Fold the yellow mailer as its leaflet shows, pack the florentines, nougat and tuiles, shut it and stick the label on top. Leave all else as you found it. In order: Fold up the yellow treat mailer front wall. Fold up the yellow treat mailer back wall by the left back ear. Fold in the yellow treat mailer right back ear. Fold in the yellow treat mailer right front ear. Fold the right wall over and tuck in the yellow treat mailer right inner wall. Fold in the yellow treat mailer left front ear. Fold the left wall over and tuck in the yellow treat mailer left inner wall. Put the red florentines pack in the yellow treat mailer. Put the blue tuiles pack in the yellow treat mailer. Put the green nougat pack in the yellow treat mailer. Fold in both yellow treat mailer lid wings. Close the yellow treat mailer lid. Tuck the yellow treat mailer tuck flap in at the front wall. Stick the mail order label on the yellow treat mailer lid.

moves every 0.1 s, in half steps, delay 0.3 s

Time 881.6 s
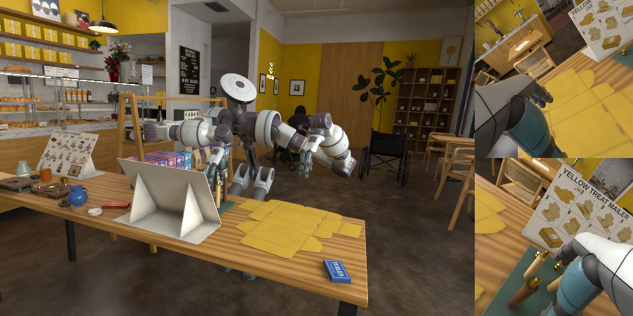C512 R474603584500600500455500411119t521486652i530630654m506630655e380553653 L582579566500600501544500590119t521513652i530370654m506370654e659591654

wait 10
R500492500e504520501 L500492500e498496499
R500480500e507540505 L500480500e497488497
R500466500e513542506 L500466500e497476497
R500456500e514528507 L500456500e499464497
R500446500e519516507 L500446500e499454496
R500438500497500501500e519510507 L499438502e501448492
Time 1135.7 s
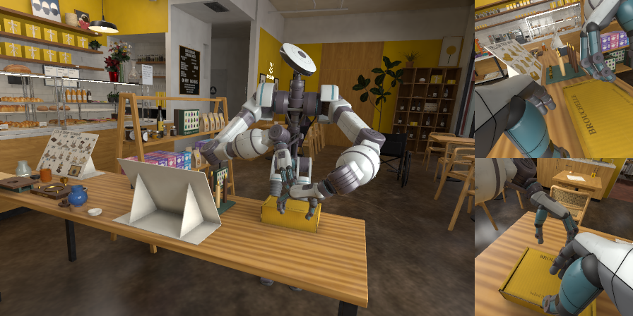C512 R565593556538592497464512407043t521527653i530589655m506591655e466579648 L560606512492593536595518473081t522493653i530392655m506392654e651545571

R434450494470502519500e452470528 L584444470498498499500t500495500i500505500m500505500
R434452494472500520500 L591458475496496499500i500505500
R434450494471500522500 L601476478494492500500t499495500i500505500m500505500e578482512
R439454494472502520500 L608488482491490501500t499495500i500505500m500505500e589486518
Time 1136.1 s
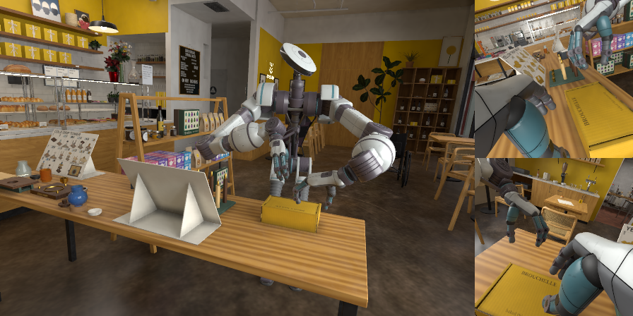C512 R553582555525595479463489408042t521527653i530589655m506590655e458572650 L575592505492593536595518473079t522492653i530393655m506392654e657537570

R461470497481502512500 L615498485491490501500i500505500m500505500e591492525
L615500487491490501500t500496500i500505500m500505500e586498528
R499500497499500502500 L615500485491490501500t500496500i500505500m500505500e581496530
L617502486491490501500t500496500i500505500m500505500e576494531
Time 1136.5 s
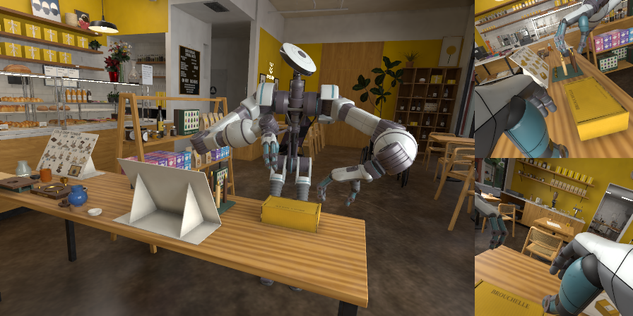C512 R540572553512591461466467412042t521527653i530589655m506590655e449566657 L595588500490595530596517478066t521485653i530399655m506399654e672533572

L617500486491490501500t500496500i500505500m500505500e570494531
L615498485489490500500t500496500i500505500m500505500e564494529
L615500487489492500500t500496500i500505500m500505500e560492529
L615502487489492500500t500496500i500505500m500505500e555492530
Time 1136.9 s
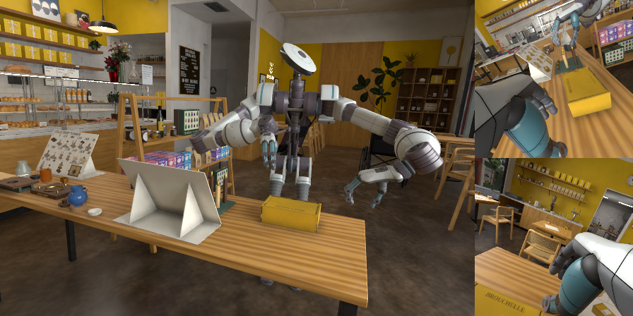C512 R539572552511591460466465412042t521527653i530589655m506590655e448565658 L619588497487596523597517484055t521481653i530406655m506405654e689532578

R500500500 L617502486491490501500t500496500i500505500m500505500e550492528
L617502486491490501500t500496500i500505500m500504500e545492528
L617500486490490499500t500496500i500505500m500504500e540492525
L606500488490490499500t500495500i500505500m500504500e535492523
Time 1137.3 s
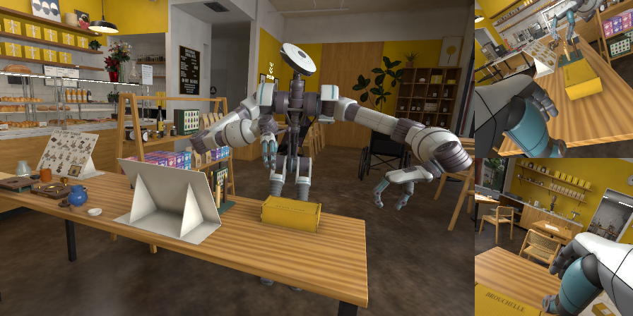C512 R539572553511591460466465412042t521527653i530589655m506590655e448565658 L642588494485598515598517488044t521476653i530412655m506412654e702531584

L568500492t500495500i500505500m500504500
L527500497t500495500i500505500m500504500
Lt500495500i500505500m500504500
L496500499t500495500i500505500m500504500
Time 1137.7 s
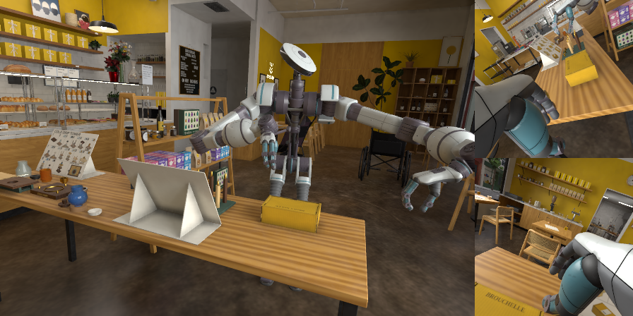C512 R539571553511591460466465412042t521527653i530589655m506590655e448565658 L664588491484598508598517494034t521471653i530418655m506417654e710529589

Lt500495500i500505500m500504500
Lt500495500i500506500m500504500
Lt500495500i500506500m500505500
Lt500495500i500506500m500505500
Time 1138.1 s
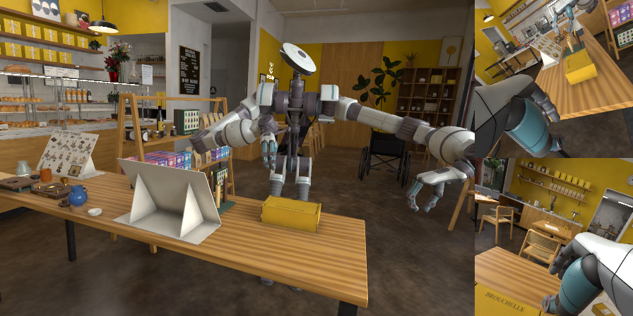C512 R539572552511591460466465412042t521527653i530589655m506590655e448565658 L666588490484598508598517494022t522466653i530424655m506422654e711529590

Lt500495500i500506500m500505500
Lt500495500i500505500m500505500
Lt499495500m500505500
Lt499495500m500505500
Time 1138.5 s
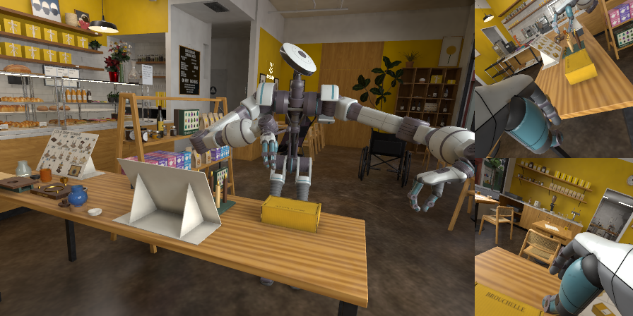C512 R539572553511591460466465412042t521527653i530589655m506590655e448565658 L666588490484598508598517494010t522460653i530431655m506428654e711529590

Lt500495500m500504500 B499499500
Lt500494500 B497495498
Lt500497499i500502499 B494489495
Lt501490496i500507497m500503498 B490482493
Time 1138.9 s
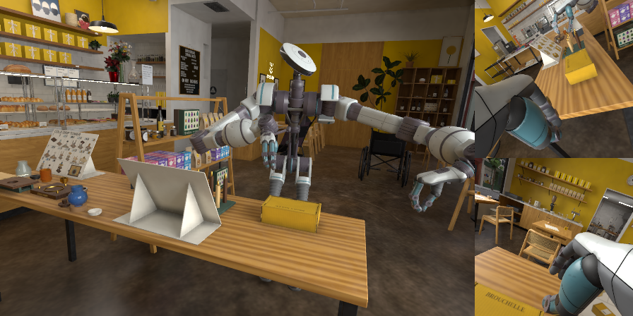C512 R539572553511591460466465412042t521527653i530589655m506590655e448565658 L666588490484598508598517494000t521454653i530435655m506434654e711529590

B487477491
Lt501496499i500503499m500501500 B484472489
Lt501498500i500502499 B481468487
Lt500498500 B479465486
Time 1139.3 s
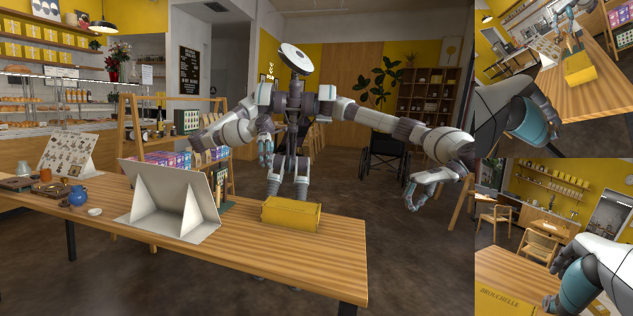C512 R533572557510591460465466413042t521527653i530589655m506590655e444565662 L659589493484598508598517493000t521450653i530436654m506437653e706529591

Li500502499 B478463485
B478462485
B478462485
B478463485
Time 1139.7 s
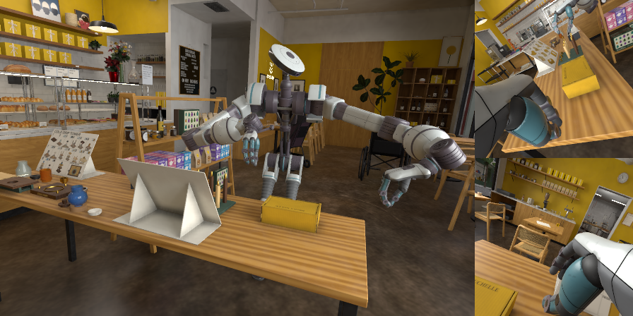C512 R516572570509591459462465414042t521527653i530589655m506590655e432565678 L640588502484598509598517490000t521450653i530435654m506437654e692529598

B479465485
B481467486
B484471488
Lt501497499i499503499 B486476490
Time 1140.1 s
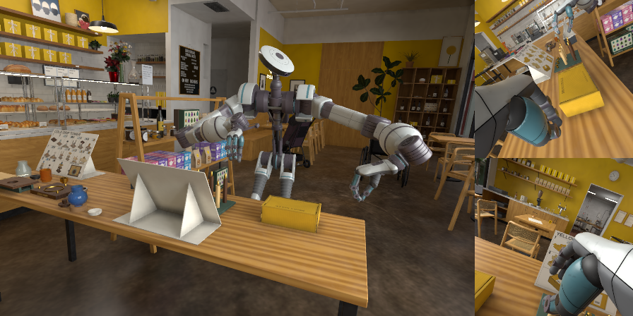C512 R497572586507591459458465416042t521527653i530589655m506590655e418565697 L618588512485598509598516485000t521450653i530435655m506437654e674529606

B489481493
B492486495
Lt500498499i500503499 B496492497
hold
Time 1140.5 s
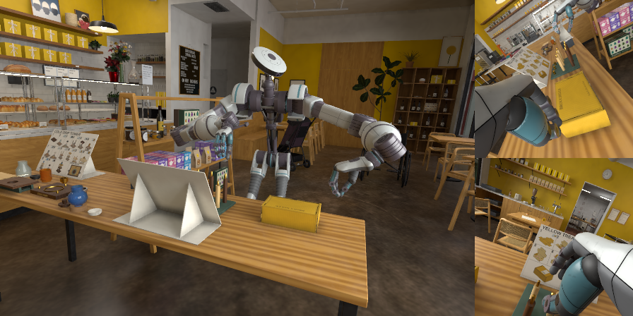C512 R483572598506591459455465417042t521527653i530589655m506590655e408565713 L601588521485598510597516482000t521450653i530435655m506437654e660529613

hold
hold
hold
hold
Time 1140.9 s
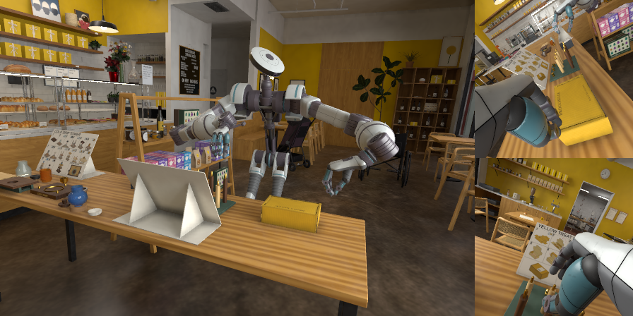C512 R480571602506591458455465418042t521527653i530589655m506590655e404565718 L598588523485598510597516481000t521450653i530435655m506437654e656529615

hold
hold
hold
hold
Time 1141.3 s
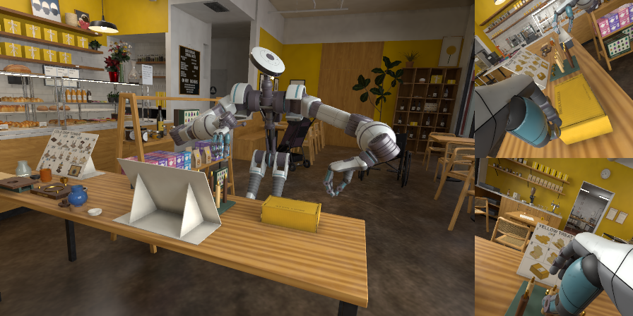C512 R481572601506591459455465418042t521527653i530589655m506590655e405565717 L598588523485598510597517481000t521450653i530435655m506437654e656529615

hold
R462502519494500504500 Lt501497499
R424504537490500509500
R398506549488500511500e442458618
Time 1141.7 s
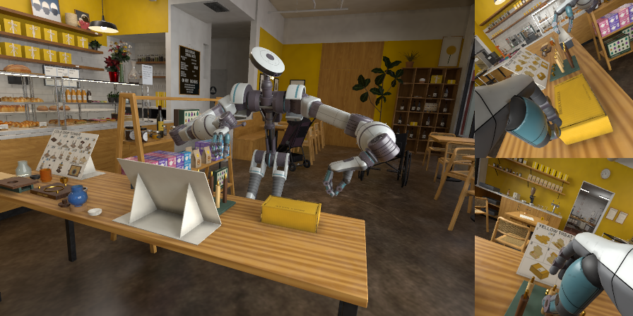C512 R481572601506591459455465418042t521527653i530589655m506590655e405565718 L598588522485598510597517481000t521450653i530435655m506437654e656529615

R398504549488500511500e446448619 Lt501497500
R401506546488500511500e452444619 Lt501498500
R404506545488500511500e462440616
R406508546488502511500e467436613
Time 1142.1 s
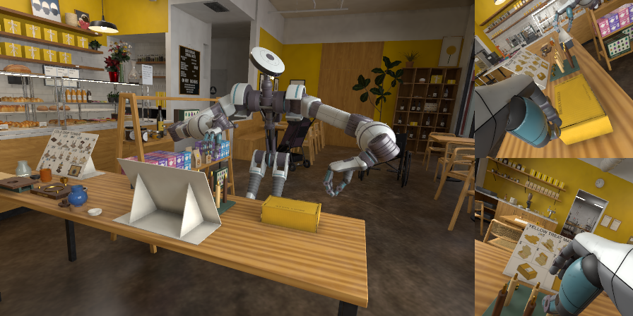C512 R466572608500588453457458420042t521527653i530589655m506590655e398561732 L598588523485598510597517481000t521450653i530435655m506437654e656529615

R405508548487502512500e475430610
R406510552487500512500
R409514555488500511500
R412516558490500511500
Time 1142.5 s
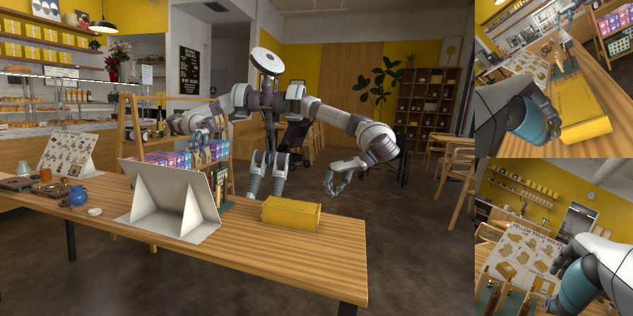C512 R446573617493584446460448424042t521527653i530589655m506590655e389549756 L598588522485598510597517481000t521450653i530435655m506437654e656529615

R414516559490500511500
R417518562490500509500
R418520567490502509500
R421522570490502509500
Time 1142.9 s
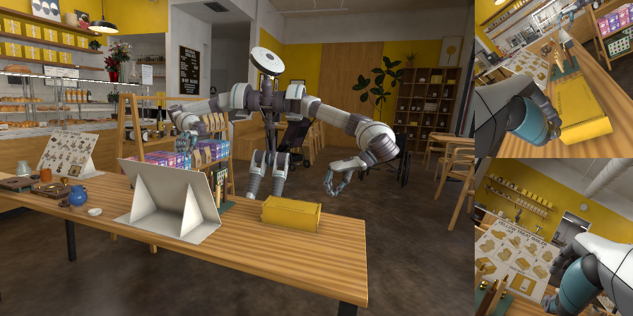C512 R427576628487578439465439429042t521527653i530589655m506590655e386533777 L598588523485598510597517481000t521450653i530435655m506437654e656529615

R423524571489502509500
R424526571489500509500
R424526573490500509500
R424524573490500509500 Li500502499
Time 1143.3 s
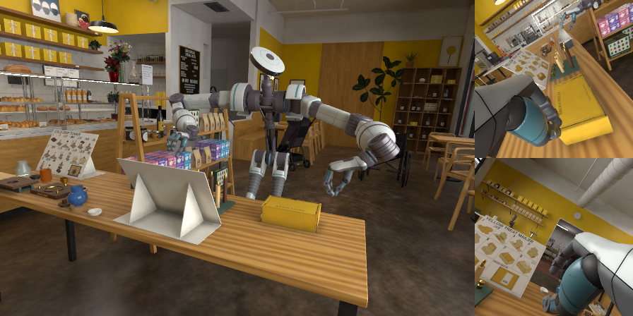C512 R411579642481573434469432434042t521527653i530589655m506590655e386514790 L598588523485598510597517481000t521450653i530435655m506437654e656529615

R426526574490502509500e509456518
R426528574490502509500
R426528574490502509500
R438538568493500508500
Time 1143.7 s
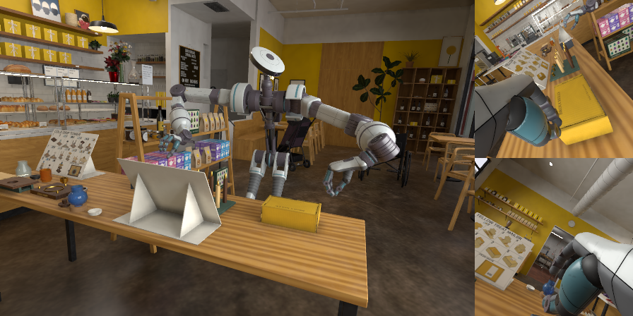C512 R395584657477566428474425439042t521527653i530589655m506590655e387498795 L598588523485598510597517481000t521450653i530435654m506437654e656529615

R456550559494500506500
R480568546
R497572533499502502500
R504552518
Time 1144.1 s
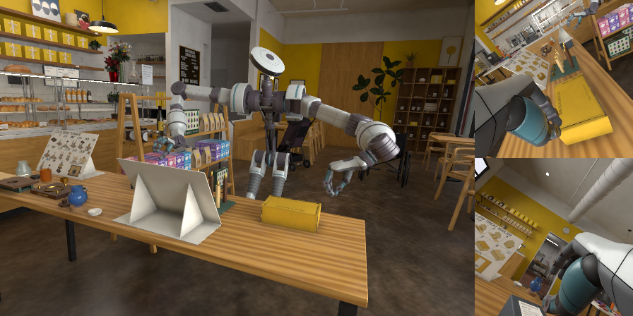C512 R382590671473560425479420444042t521527653i530589655m506590655e388492798 L598588523485598510597517481000t521450653i530435654m506437654e656529615

hold
hold
hold
Lt501497499i499503499
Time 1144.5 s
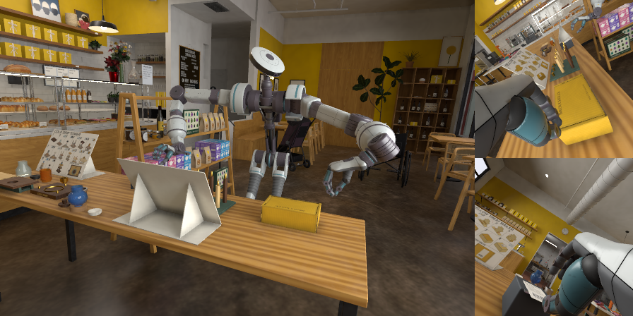C512 R380602677472559424480419445042t521527653i530589655m506590655e388500796 L598588523485598510597516481000t521450653i530435654m506437654e656529615

hold
R498506499497500501500t500501500i500499500m500498500
R486528493488500504500t500503500i500497500 Lt500498499i500503499
R474552484478500507500t500501500i500499500
R471556475478500507500
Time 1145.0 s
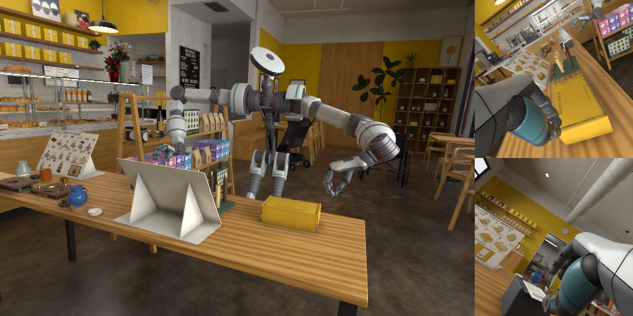C512 R381602677472559424479419445042t521527653i530589655m506590655e388500796 L598588523485598510597517481000t521450653i530435654m506437654e656529615

R475542468
R479524463495500502500
R483516462
R488512462
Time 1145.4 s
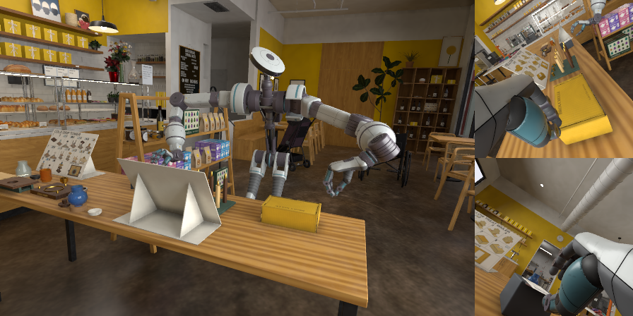C512 R377609674470549418483413454039t521528653i530588655m506588655e387514794 L598588523485598510597516481000t521450653i530435654m506437654e656529615

R487508464
R491506478
hold
hold
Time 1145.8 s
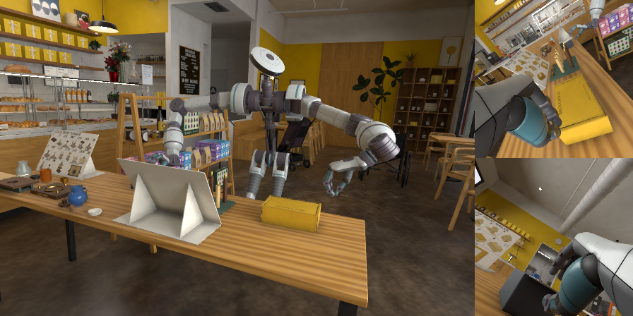C512 R373613666470547417484411456040t521528653i530588655m506588655e388523792 L598588523485598510597517481000t521450653i530435654m506437654e656529615

Rt500501500i500497500m500498500
Rt500504500i500494500m500495500
Ri500494500m500495500
Rt500504500i500494500m500495500
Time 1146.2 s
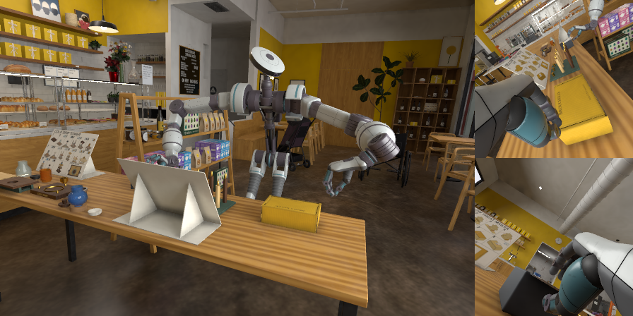C512 R372614664470547417484412456040t521528653i530588655m506588655e388525791 L598588523485598510597516481000t521450653i530435654m506437654e656529615

Rt500504500i500494500m500495500
Rt500504500i500494500m500495500
Rt500504500i500494500m500495500
Rt500504500i500494500m500495500
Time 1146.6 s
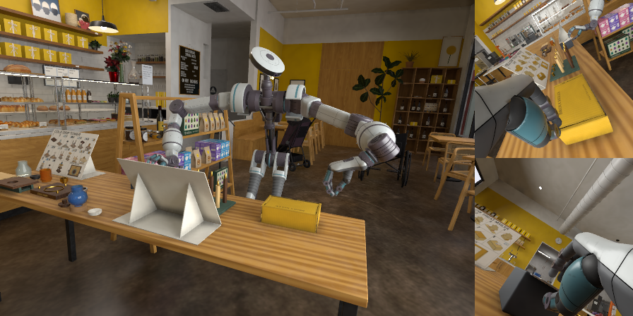C512 R372614663470547417484412456030t522532653i530582655m506583655e388525791 L598588523485598510597517481000t521450653i530435654m506437654e656529615

Rt500504500i500494500m500495500
Rt500505500i500493500m500495500
Rt500505500i500493500m500495500
Rt500505500i500494500m500495500
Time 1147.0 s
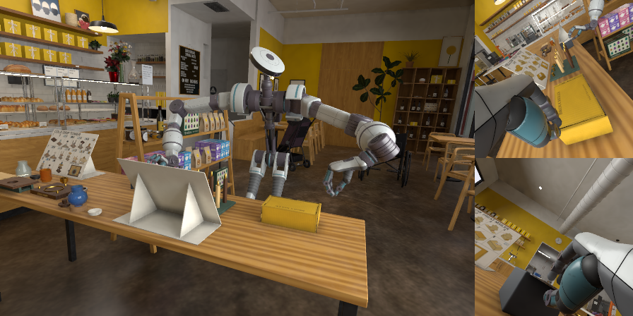C512 R372614664470547417484412456019t522536653i530574655m506576655e388525791 L598588523485598510597517481000t521450653i530435654m506437654e656529615

Rt500505500i500496499m500495500
Rt499505500i500498499m500494500
Rt499505500
Rt500503499i500495499m500500499
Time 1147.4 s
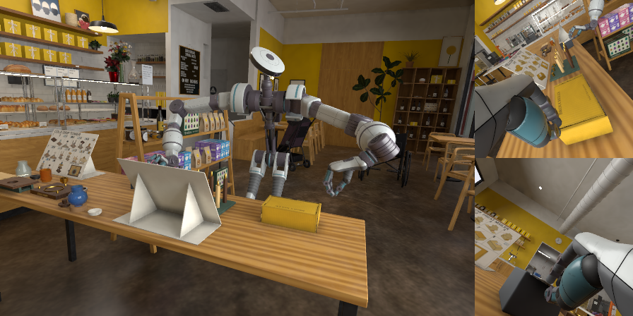C512 R372614664470547417484412456006t522542653i530567656m506570655e388525791 L598588523485598510597517481000t521450653i530435654m506437654e656529615

Rt501506498i500492498m500499498
Rt501509497i499490497m500498498
Rt501509497i499492497
hold
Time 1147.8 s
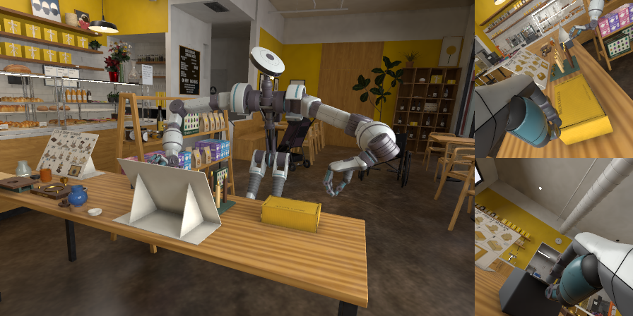C512 R372614664470547417484412456001t521545654i530566655m506567655e388525791 L598588523485598510597517481000t521450653i530435654m506437654e656529615

R500496500
R500484500i500492497
R501464503
R502444507
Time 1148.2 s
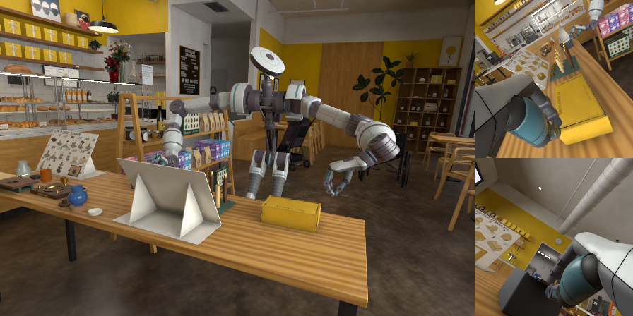C512 R372614664470546417484411456000t521546653i530565655m506566654e388525791 L598588523485598510597517481000t521450653i530435654m506437654e656529615

R502428511i499493498m500497499
R500424511
R503424510
R507422505
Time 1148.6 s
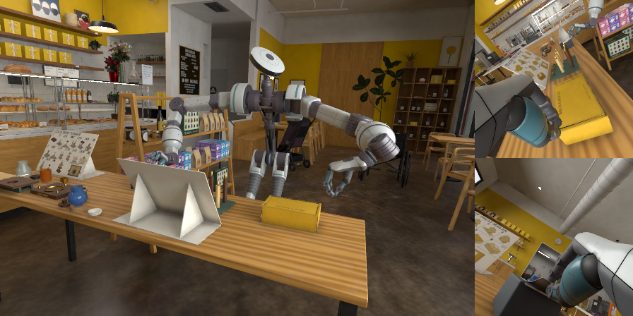C512 R372607664470547417484412456000t522547652i530563654m506566654e387519792 L598588522485598510597516481000t521450653i530435654m506437654e656529615

R516424497
R527434488
R542446476
R555458464
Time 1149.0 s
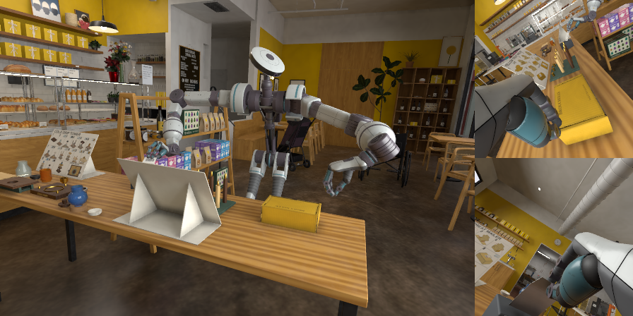C512 R373592666469547417484412456000t521547653i529562655m506566654e387505795 L598588523485598510597517481000t521450653i530435654m506437654e656529615

R568464452 Lt501497500
R578468445
R586468441
R589468440 Lt501498499
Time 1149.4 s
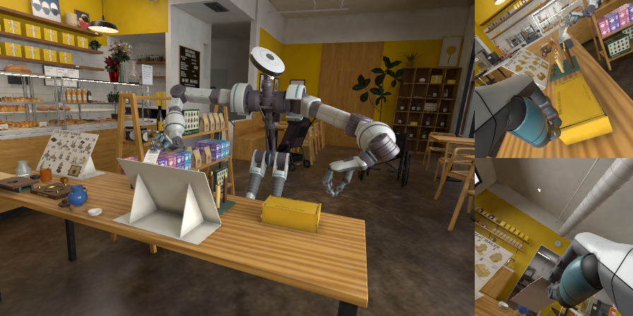C512 R380580661469547417484412456000t521547653i529562655m506566654e387498796 L598588523485598510597517481000t521450653i530435654m506437654e656529615

R589468440
R586468441500498500500
R587466439
R587468439
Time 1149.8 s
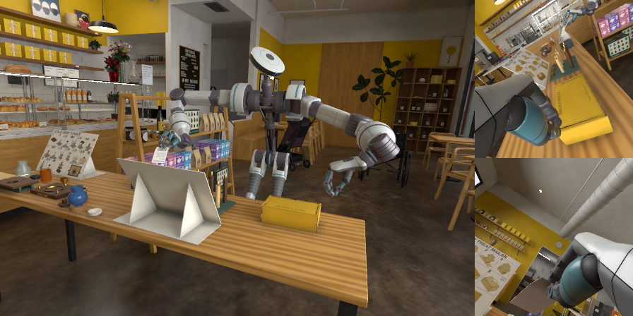C512 R397574649469547417484412456000t521547653i529562655m506566654e387506794 L598588523485598510597516481000t521450653i530435654m506437654e656529615

R589470440e500584451
R588472442
R589474440
R591480440500502500500
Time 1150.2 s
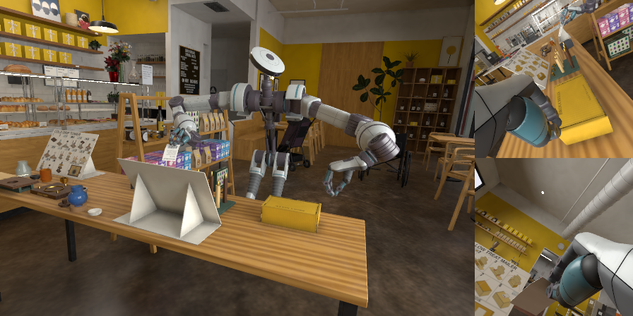C512 R415567637470547417484412456000t521547653i529562655m506566654e386521788 L598588523485598510597516481000t521450653i530435654m506437654e656529615

R592484441500504500500e525610411
R594488442500508500500e534610397
R596492442498508499500e545610389
R596498442498510499500e557610384
